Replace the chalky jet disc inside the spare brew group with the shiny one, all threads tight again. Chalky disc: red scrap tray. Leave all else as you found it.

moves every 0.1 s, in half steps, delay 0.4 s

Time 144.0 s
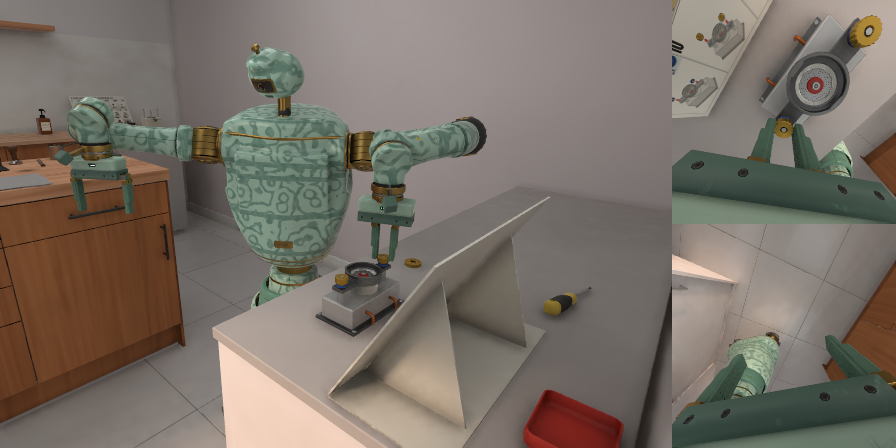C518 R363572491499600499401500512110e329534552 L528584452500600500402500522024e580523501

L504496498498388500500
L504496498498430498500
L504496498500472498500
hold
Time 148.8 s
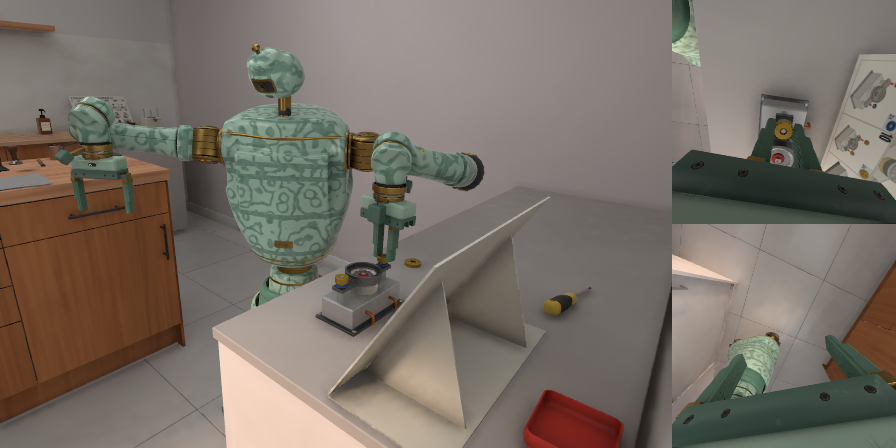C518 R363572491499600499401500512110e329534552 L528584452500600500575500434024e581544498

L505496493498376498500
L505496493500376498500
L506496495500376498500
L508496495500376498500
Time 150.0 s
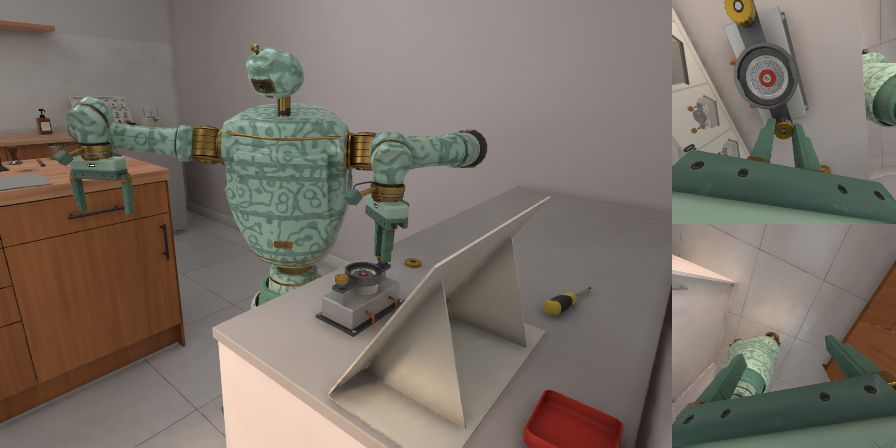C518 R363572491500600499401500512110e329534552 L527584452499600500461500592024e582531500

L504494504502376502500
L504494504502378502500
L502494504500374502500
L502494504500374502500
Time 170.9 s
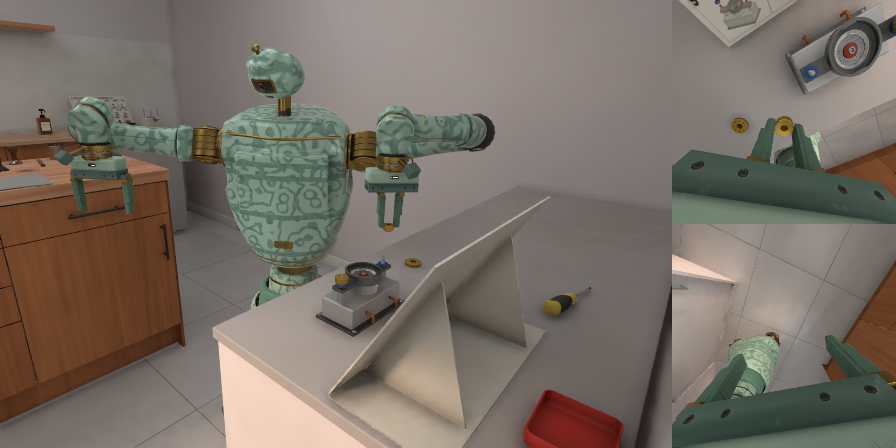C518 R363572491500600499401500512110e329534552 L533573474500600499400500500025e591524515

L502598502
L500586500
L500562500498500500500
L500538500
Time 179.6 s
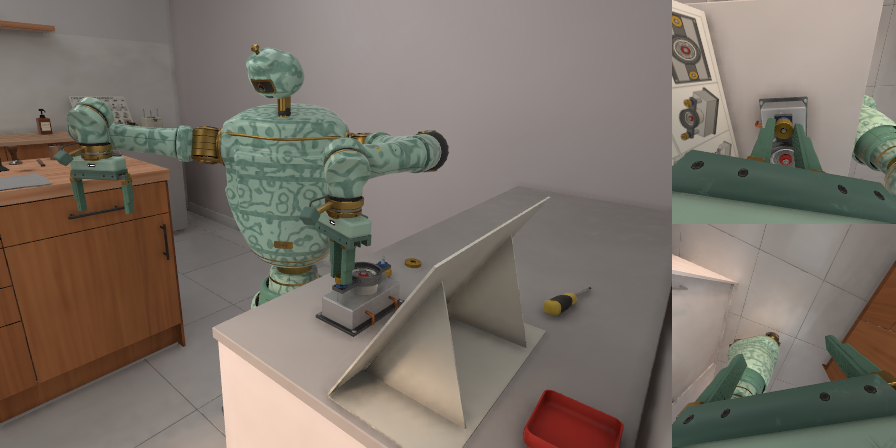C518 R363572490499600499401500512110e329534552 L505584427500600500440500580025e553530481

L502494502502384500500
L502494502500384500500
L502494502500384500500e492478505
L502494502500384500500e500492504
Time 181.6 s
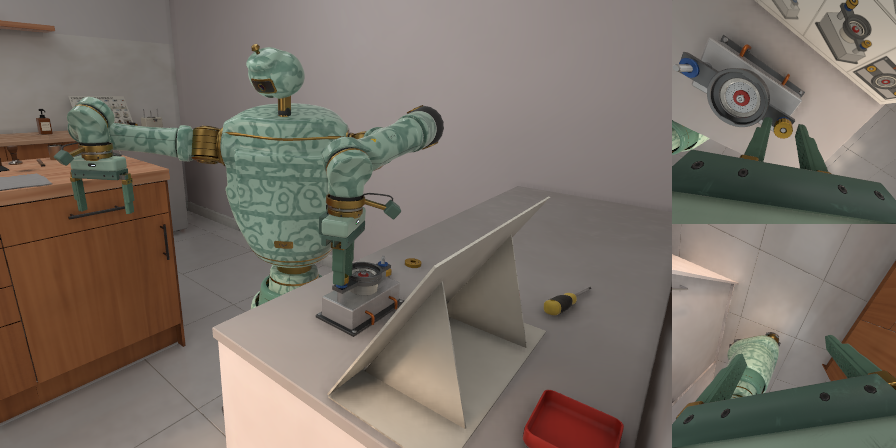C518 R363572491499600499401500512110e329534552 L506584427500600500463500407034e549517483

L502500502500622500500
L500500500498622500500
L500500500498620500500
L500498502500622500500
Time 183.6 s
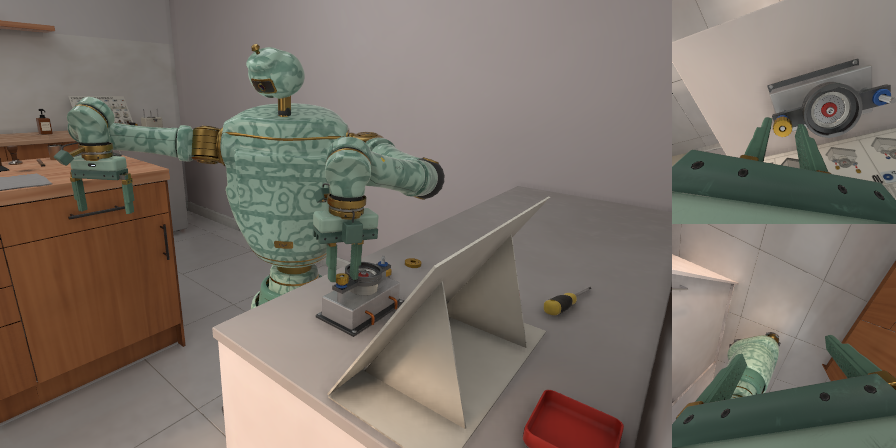C518 R363572491499600499401500512110e329534552 L505584427500600500598500520034e552546479

L500498500498622500500
L500498502498618502500
L500500502500582502500
L500500500500534500466
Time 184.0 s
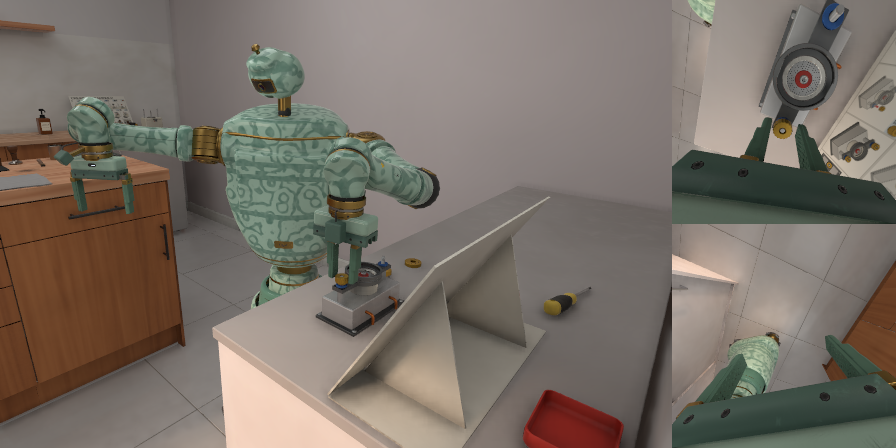C518 R363572491499600499401500512110e329534552 L505584427500600500577500436034e550551479

hold
hold
hold
L500498502500496500500
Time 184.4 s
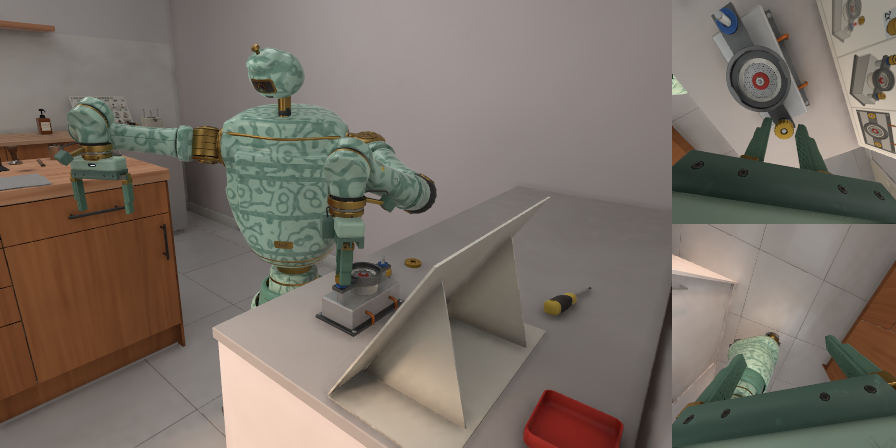C518 R363572491499600499401500512110e329534552 L505584427500600500510500400034e548555479

L500498502500458500500
L500498502500412498500
L500498502502386498500
L500498500502380498500
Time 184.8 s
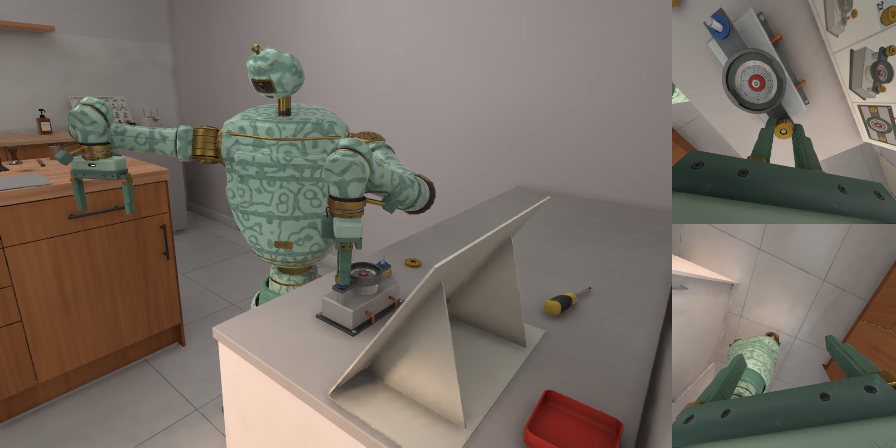C518 R363572491499600499401500512110e329534552 L505584426500600500506500400025e548555479

L500496500502378500500
L500496498500378500500
L502496498500378500500
L502496498500378498500
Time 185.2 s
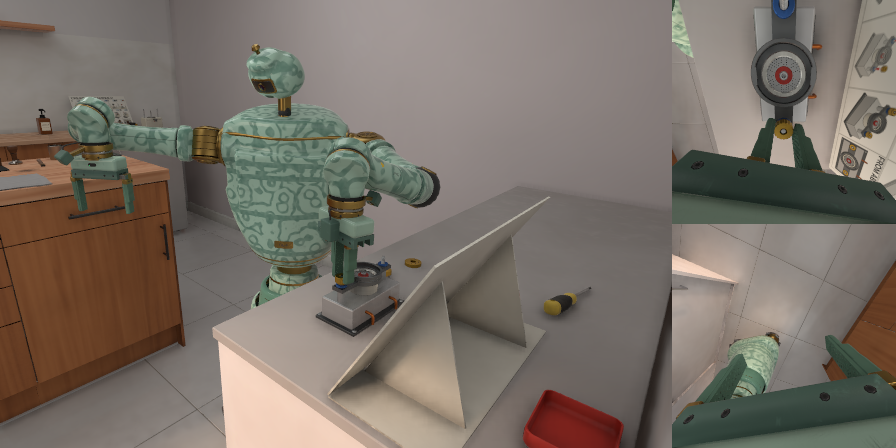C518 R363572491499600499401500512110e329534552 L505584427500600500565500424025e550551479

L504496498500380498500
L504496496500378498500
L504496498502378498500
L506496497502376498500
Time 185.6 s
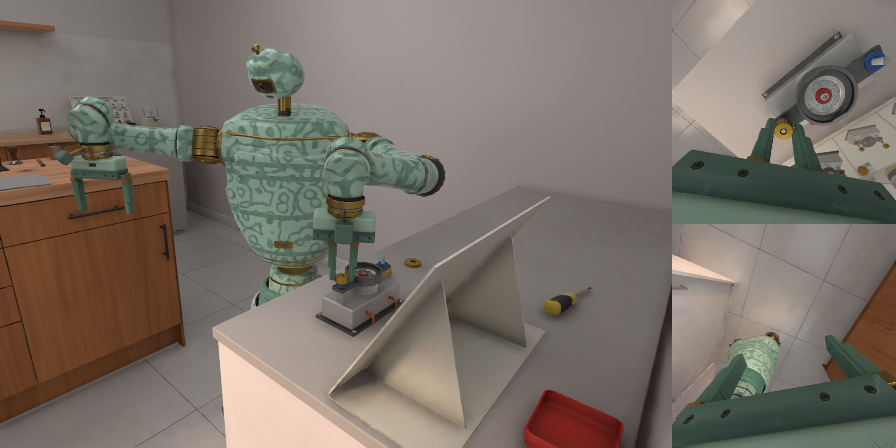C518 R363572491499600499401500512110e329534552 L505584427500600500600500503025e552544479

L506494497502378498500
L506494497502378498500
L506494499502378498500
L506494499502380498500
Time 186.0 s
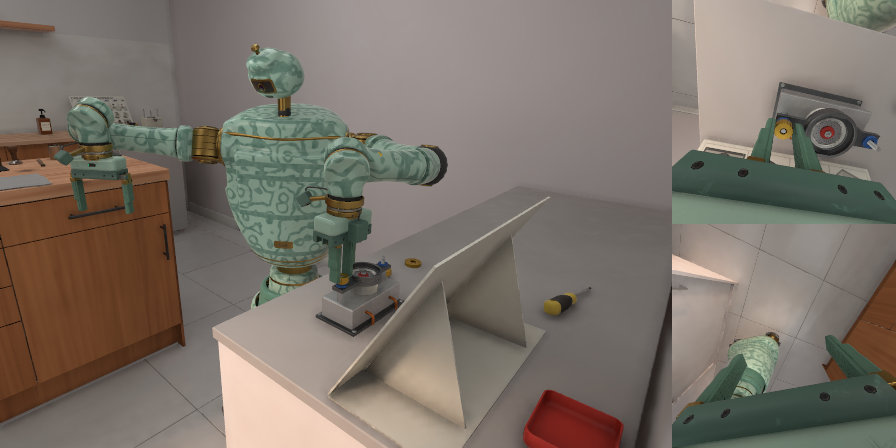C518 R363572491499600499401500512110e329534552 L505584427499600500560500580025e553538480

L506494501502380498500
L506494501502378498500
L506494501502378500500
L506494503502378500500
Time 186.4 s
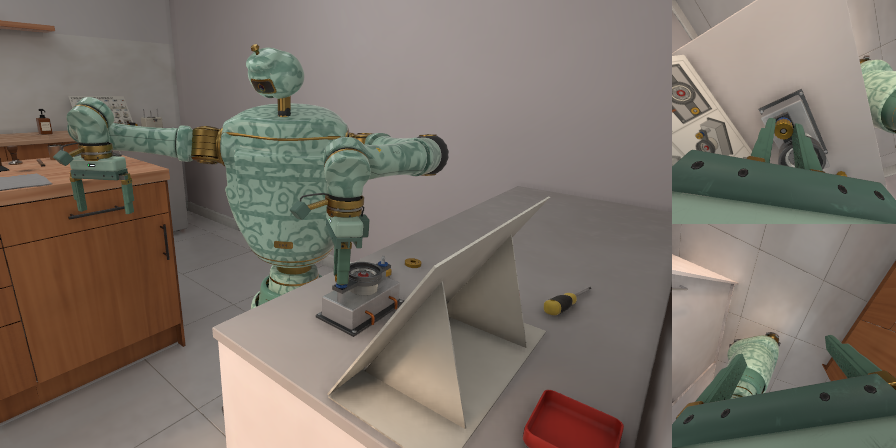C518 R363572490499600499401500512110e329534552 L505584427499600500475500597025e553532480

L504494504502380500500e493462509
L504494504502380500500
L502494504502378500500
L502494504502378500500e494482505
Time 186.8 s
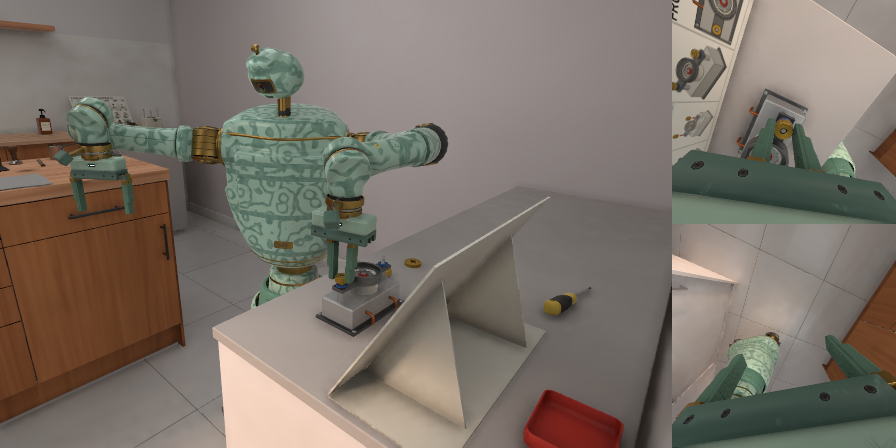C518 R363572490499600499401500512110e329534552 L505584426500600500408500540025e552526481

L502494504502378500500e498490504
L500492504502382500500
L500492502500420500500
L500494502500466500500
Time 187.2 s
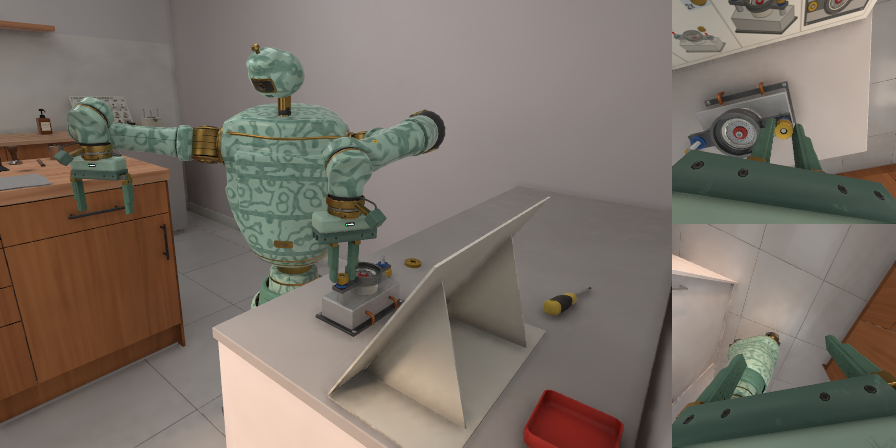C518 R363572490499600499401500512110e329534552 L505584426500600500411500454025e550520482

hold
hold
L500494502500500500510
hold
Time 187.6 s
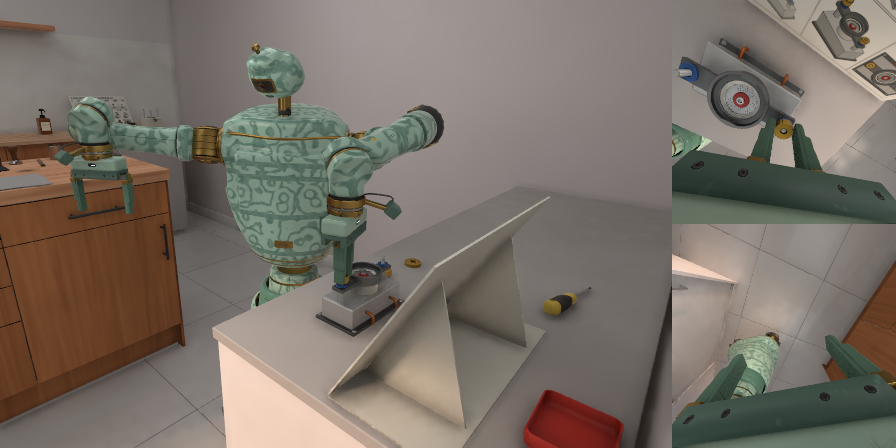C518 R363572490499600499401500512110e329534552 L506584427500600500461500408025e549517483

L500496502500504500500
L500500500500540500500
L500500502500588500500
L502500502500614500500
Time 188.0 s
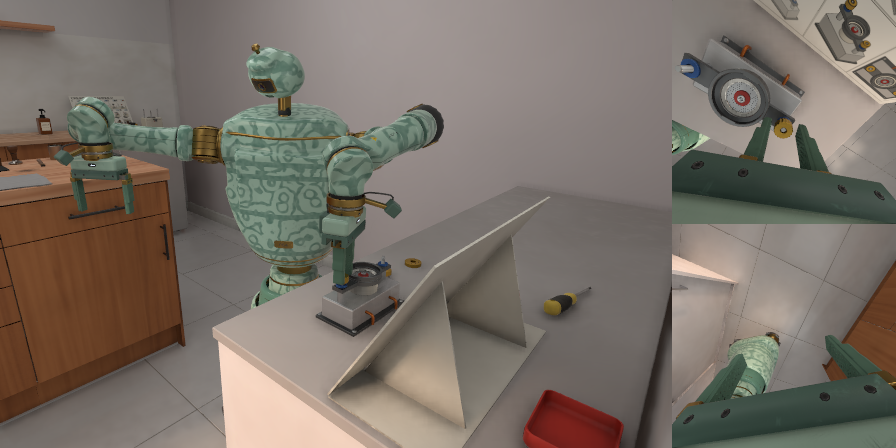C518 R363572491499600499401500512110e329534552 L506583427500600500463500407035e549517483

L502500502500622500500
L500502502500622500500
L500500502498622500500
L500500500498620500500
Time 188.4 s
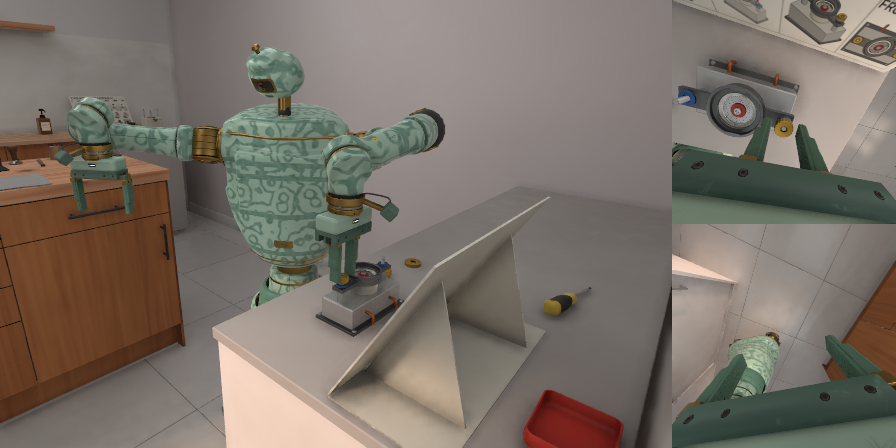C518 R363572491499600499401500512110e329534552 L505583427500600500428500431035e550519482

L500500500498620500500
L500500502500620498500
L500500502500622498500
L500500502500620500500
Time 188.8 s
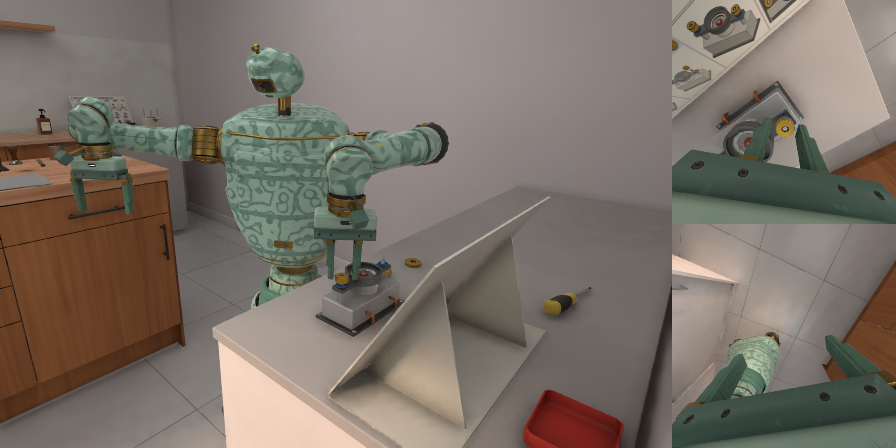C518 R363572491499600499401500512110e329534552 L506583427500600500401500514035e553526481

L500500502498620500500
L500500502498620500500
L500500502498622500500
L500500500500620500500
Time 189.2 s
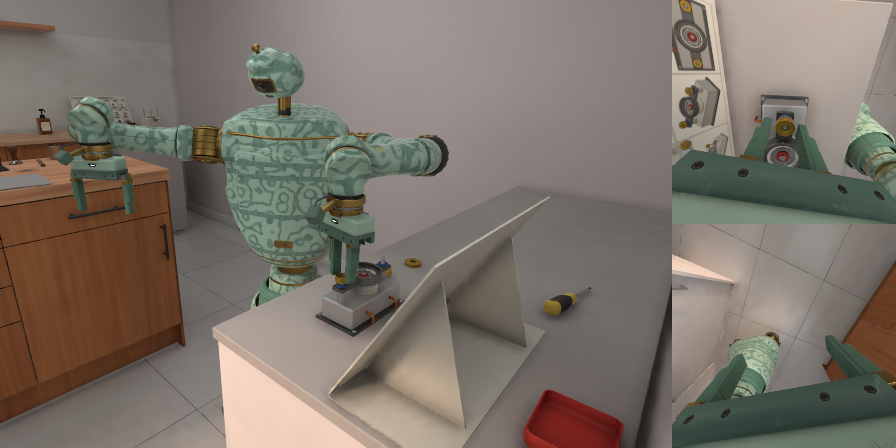C518 R363572491499600499401500512110e329534552 L505583427500600500449500586035e553533480

L500500500500622500500
L500500502498620500500
L500500502498620500500
L500500502498622500500
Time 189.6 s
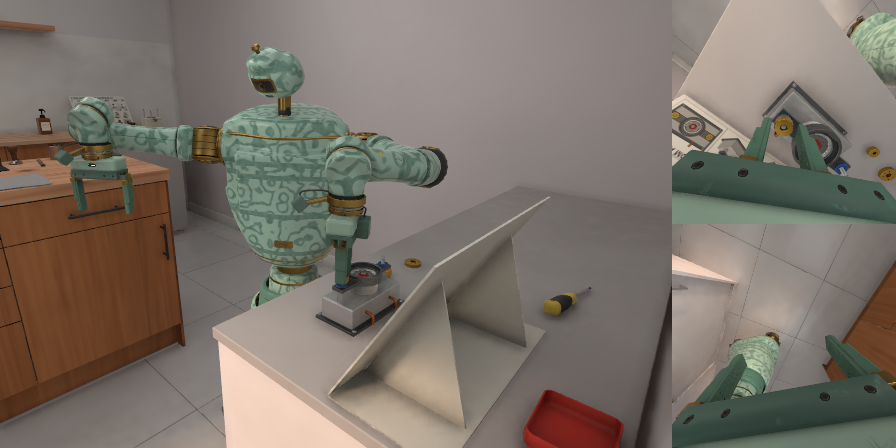C518 R363572491499600499401500512110e329534552 L506583427500600500535500594035e553539480

L500500502500622500500
L500500502500620500500
L500500502498622502500
L500500500498622502500e496514498
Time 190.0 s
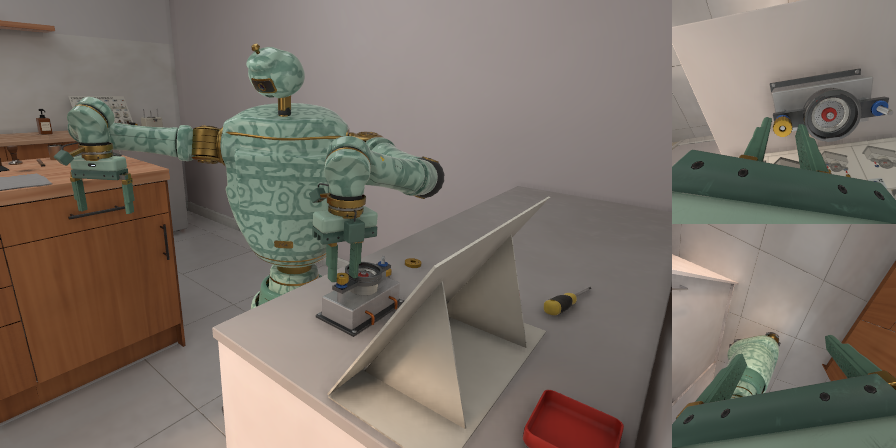C518 R363572491499600499401500512110e329534552 L505583427500600500595500531035e552545479

L500500500498620500500e498502498
L500498502498622500500
L500498502500616502500
L500500502500582500500
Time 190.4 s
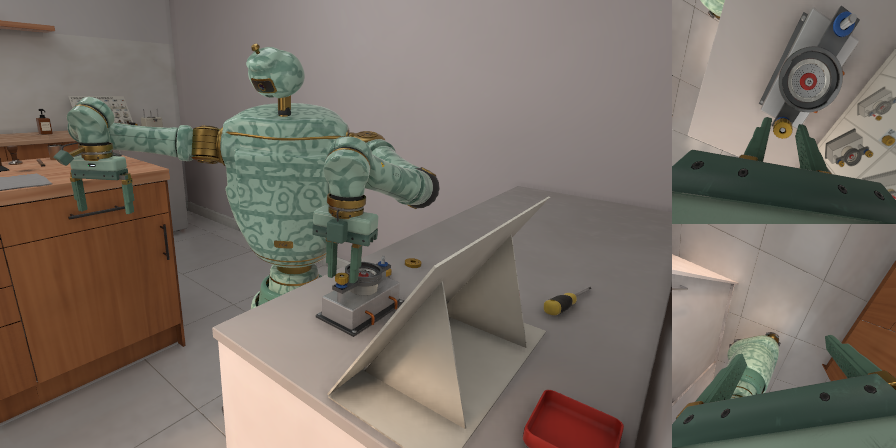C518 R363572491499600499401500512110e329534552 L505583427500600500584500445035e549551479

L500500500500534500465
L500500502500506500500
L500498502
hold
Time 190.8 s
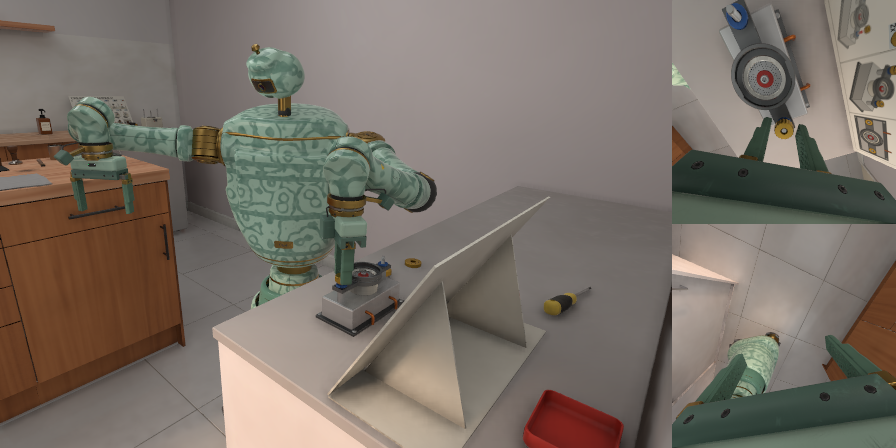C518 R363572491499600499401500512110e329534552 L505583427500600500514501401035e548554479

hold
hold
L500500502500496500500
L500498502500460500500
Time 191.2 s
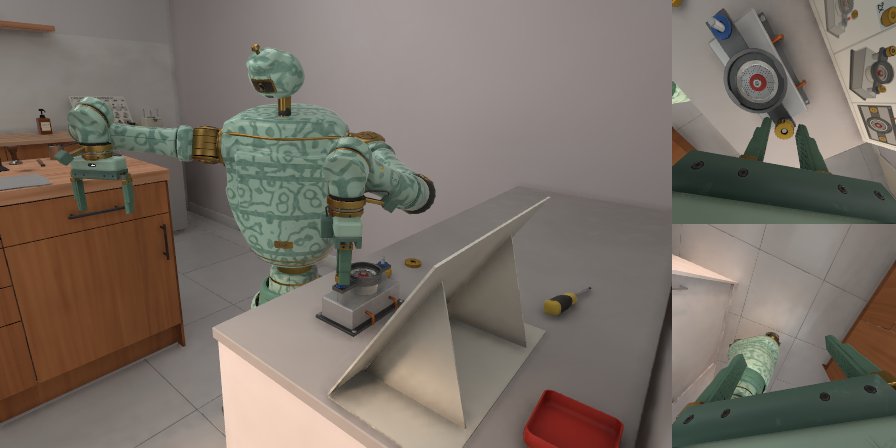C518 R363572491499600499401500512110e329534552 L505583427500600500507500400035e547555479

L500498502502412500500
L500498502502384500500
L500498500502380500500
L500498500502380500500
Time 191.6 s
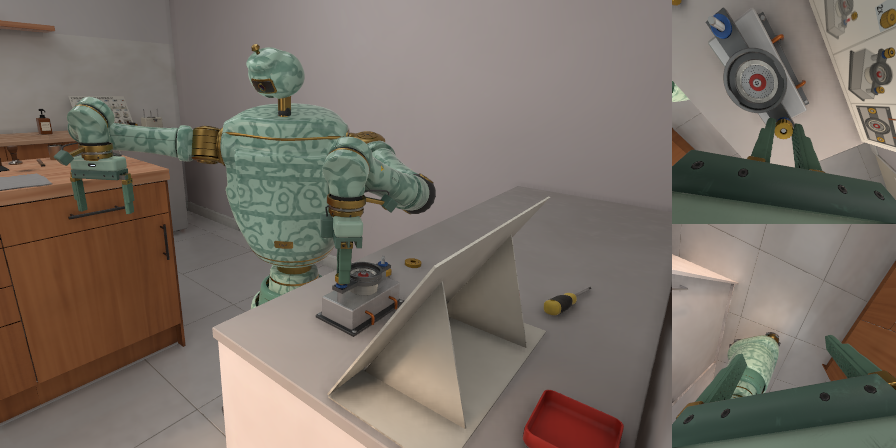C518 R363572491499600499401500512110e329534552 L505583426500600500511500401024e548555479

L500498498502378498500
L502496498502378498500
L502496498500380500500
L504496498500378498500
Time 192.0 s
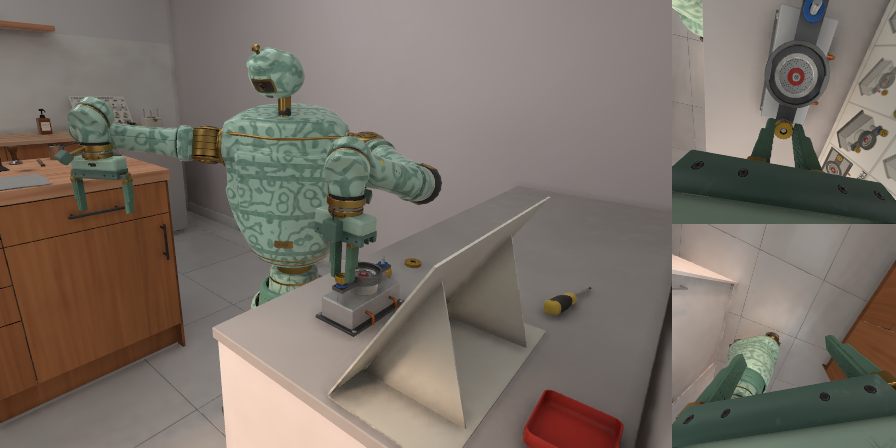C518 R363572491499600499401500512110e329534552 L505583427500600500580500441024e551549479

L504496498500380498500
L504496498500378498500
L506496497502378498500
L506496497502378498500
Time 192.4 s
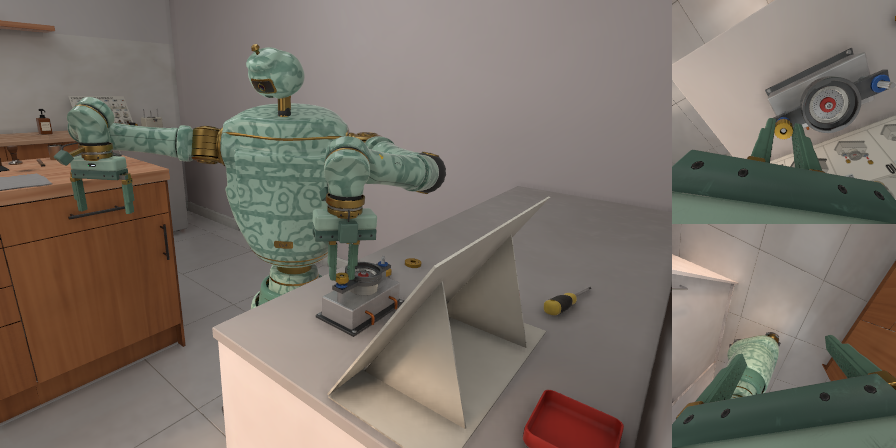C518 R363572491499600499401500512110e329534552 L505584427500600500597500525024e552542479

L508496497502378498500
L508496499502378498500
L508494499502378498500
L508494501502378498500
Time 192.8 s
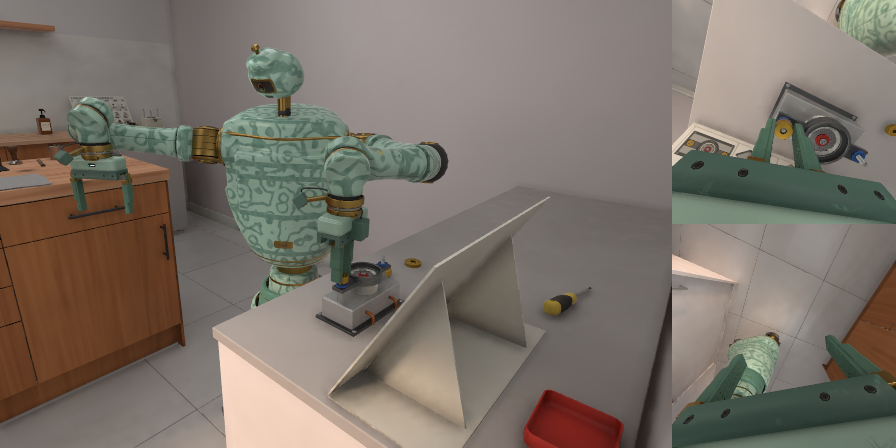C518 R363572491499600499401500512110e329534552 L505584427499600500541500591024e553536480

L506494501502378498500
L506494501502378500500
L506494503502378500500
L506494503502380500500
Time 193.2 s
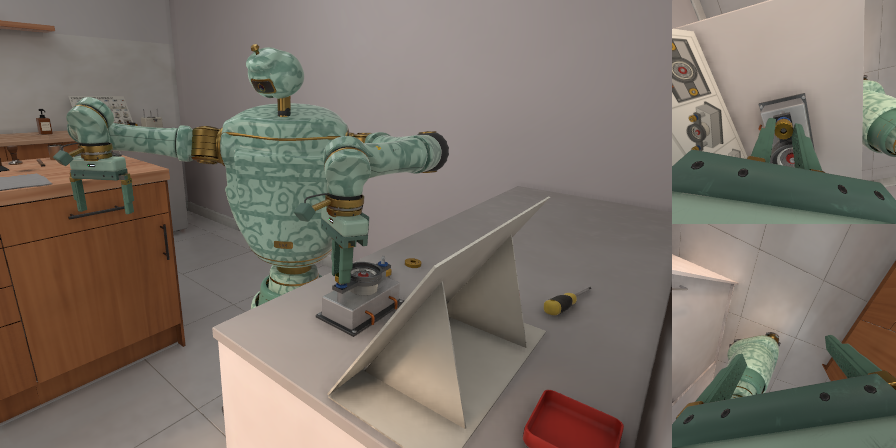C518 R363572490500600499401500512110e329534552 L505584427499600499454500589024e553531481

L504494504502378500500
L504494504502378502500e486462505
L502494504502380502500e491470507
L502494504502380502500e496488502
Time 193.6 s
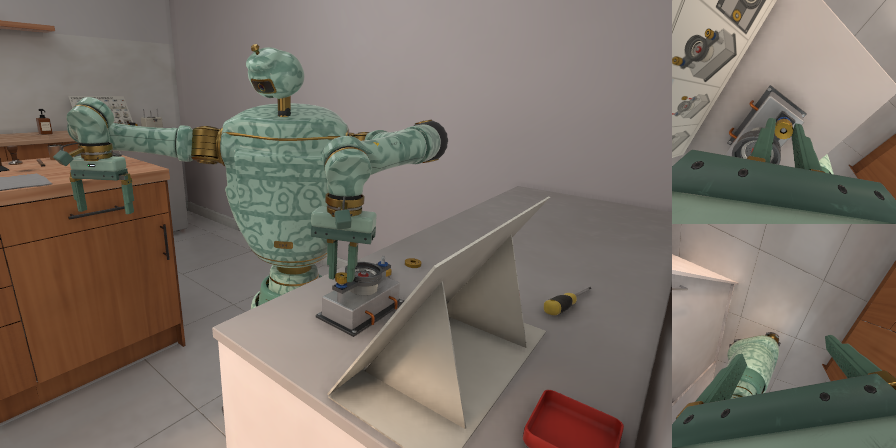C518 R363572490499600499401500512110e329534552 L505584426500600499402500519024e552525481

L502494504502380500500e498494502
L500494502500420500500
L500494502500468500500
hold
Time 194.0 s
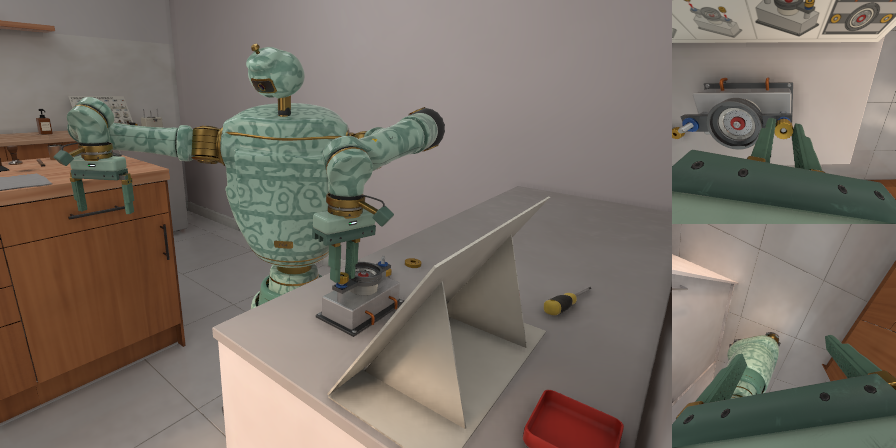C518 R363572490499600499401500512110e329534552 L506584427500600500424500435024e550518482

hold
L500494502500500500510
hold
hold
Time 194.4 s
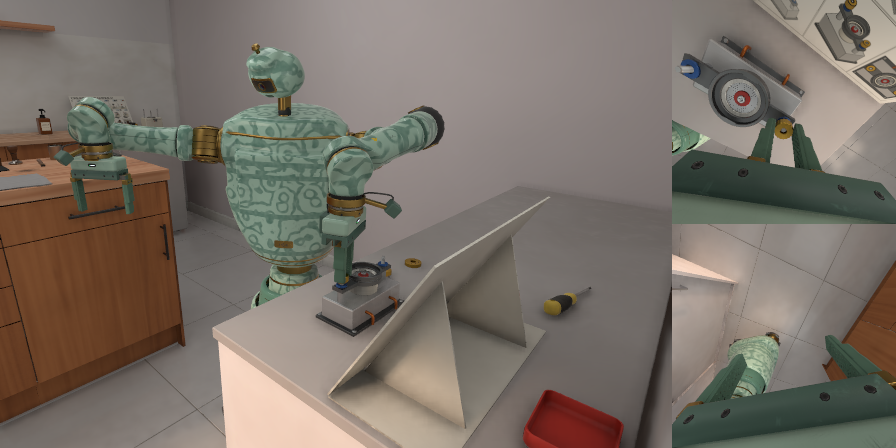C518 R363572490499600499401500512110e329534552 L506584427500600500462500407024e550518483

hold
L500500500500518500500
L500500502500564500500
L500500502500604500500
L502500502500620500500
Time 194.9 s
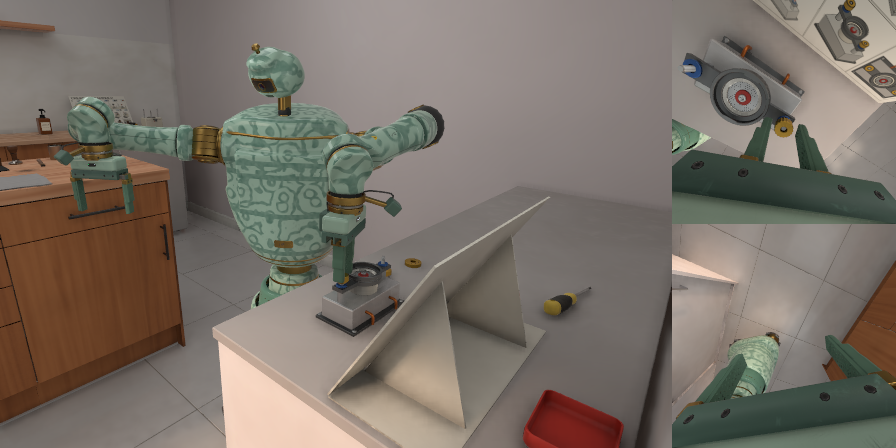C518 R363572491499600499401500512110e329534552 L506583427500600500462500407034e550517483

L502500500500620500500
L500500502498622500500
L500500502498620500500
L500500502498622498500
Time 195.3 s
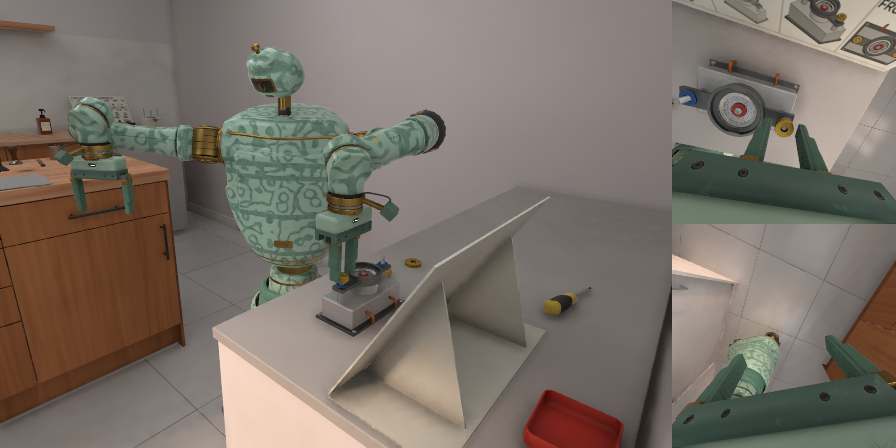C518 R363572491499600499401500512110e329534552 L505583427500600500428500431034e551521482

L500500500500622498500
L500500502500622500500
L500500502500620500500
L500500502498622500500
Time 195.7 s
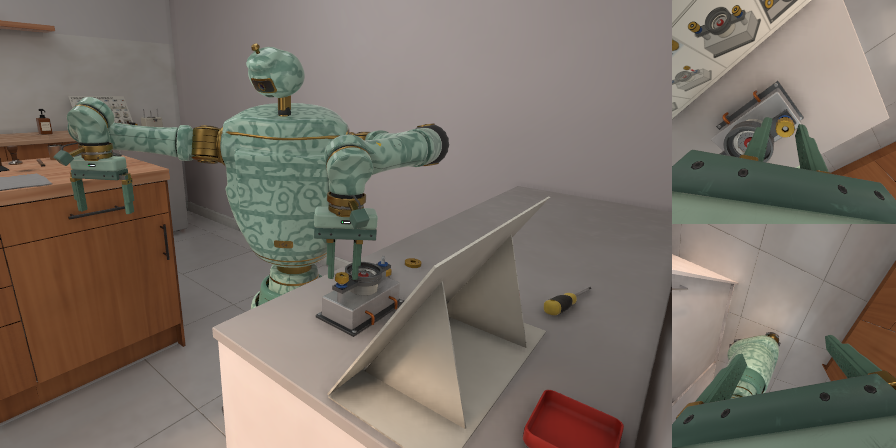C518 R363572491499600499401500512110e329534552 L506583427500600500401500513034e553528481

L500500502498622500500
L500500502500622500500
L500498500500620500500
L500500500498622500500
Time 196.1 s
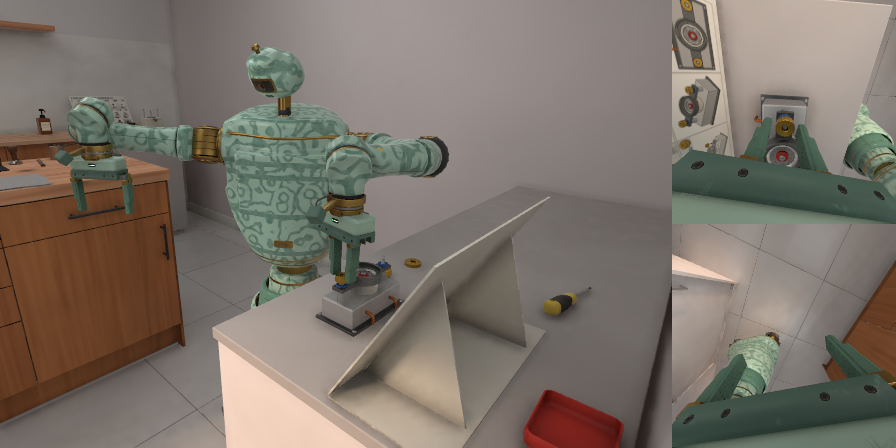C518 R363572491499600499401500512110e329534552 L506583427500600500448500586034e553534480

L500500502498620500500
L500500502498622500500
L500500502498620500500
L500500502498622500500
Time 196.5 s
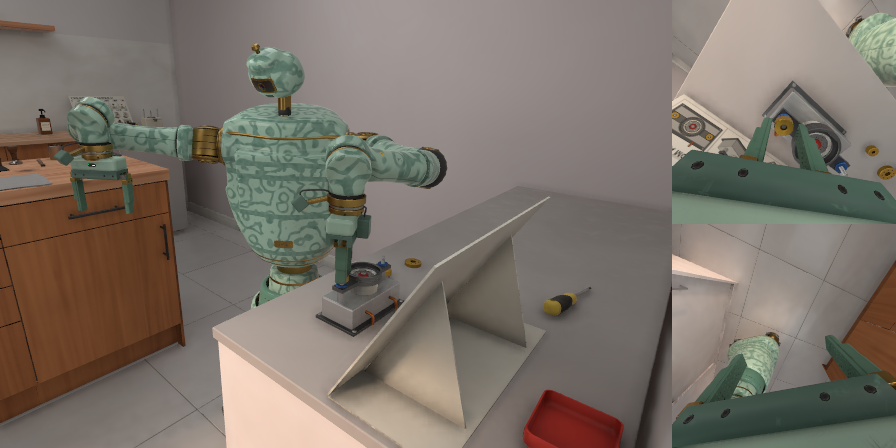C518 R363572491499600499401500512110e329534552 L506583427500600501535499594034e552540480

L500500502500622500500
L500500502500620500500
L498500500498622502500e494514499
L500500500498620502500e500502498
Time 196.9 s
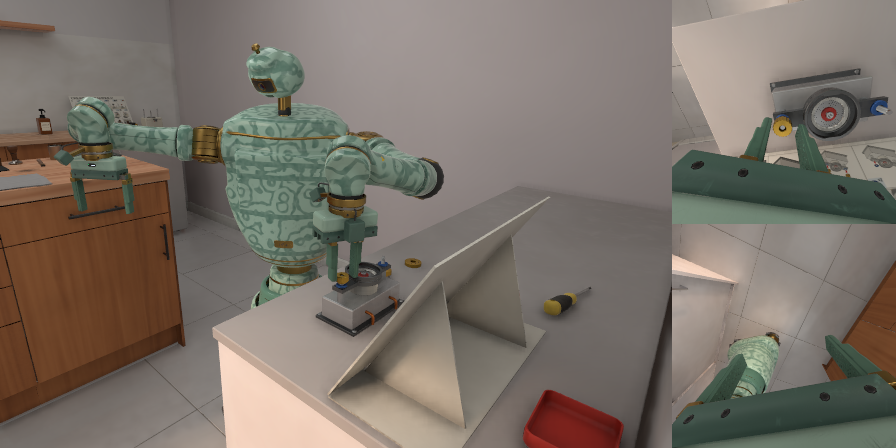C518 R363572491499600499401500512110e329534552 L506583427500600500595500532034e551546479

L500498502498620500500
L500498502498622500500
L500500502500604500500
L500500500500558500500
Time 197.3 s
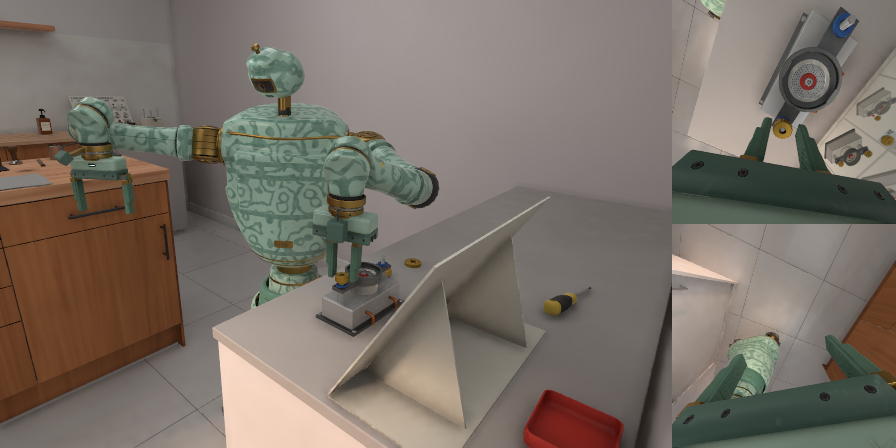C518 R363572491499600499401500512110e329534552 L505583427500600500584500445034e549551479

L500500500500518500466
hold
hold
hold
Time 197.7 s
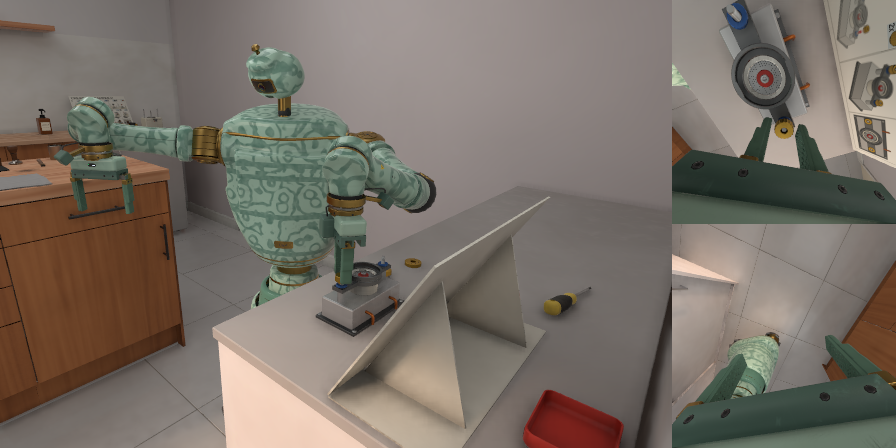C518 R363572491499600499401500512110e329534552 L505583427500600500514500401034e548554479

L500498502500480500500
L500498502500434500500
L500498502502396500500
L500498502502382500500
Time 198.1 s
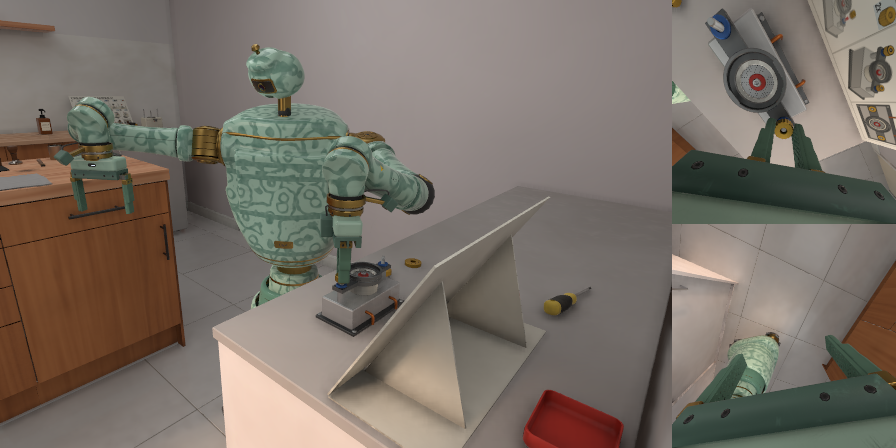C518 R363572491499600499401500512110e329534552 L505583426500600500506500400024e547555479

L500498500502378498500
L502498500502380498500
L502496500502378500500
L502496498500378500500
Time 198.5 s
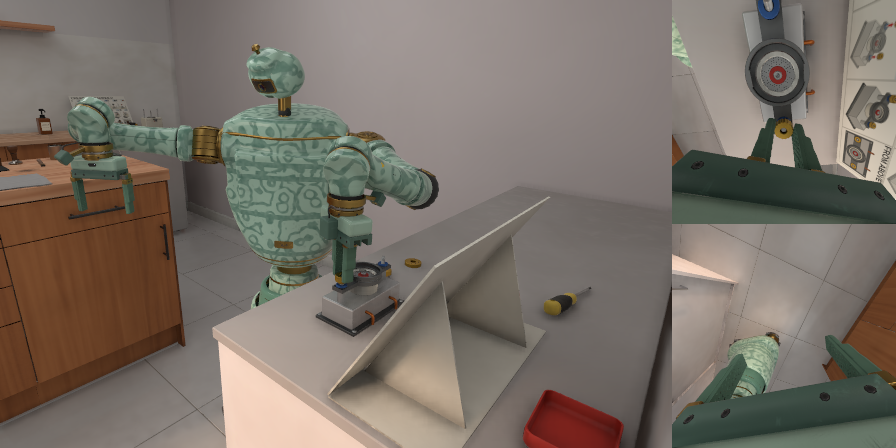C518 R363572491499600499401500512110e329534552 L505583427500600500557500418024e549552479

L502496498500378500500
L504496498500378498500
L504496498502378498500
L504496498502380500500
